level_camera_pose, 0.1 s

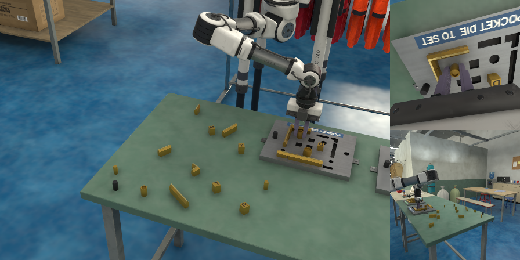R 376 890 1260, 0 100 0, 93 0 -37, 19. Base. Camera 927, 1 57 82, 100 -1 0
R594722565500600500593500463019 B500500500

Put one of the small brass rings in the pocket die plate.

R594723565501600500593499463001
